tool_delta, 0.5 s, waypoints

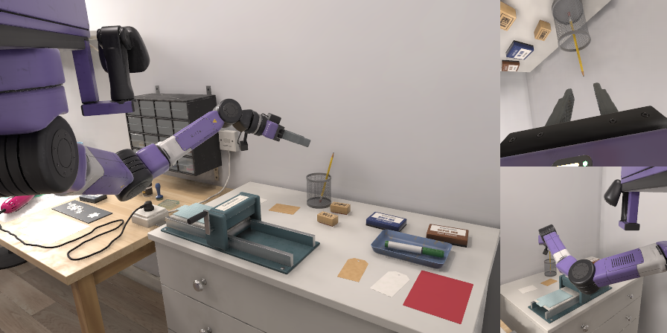R 148 286 1175, 87 42 24, -27 0 96, 40. Camera 512, -2 29 96, 100 6 0

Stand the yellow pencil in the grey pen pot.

done
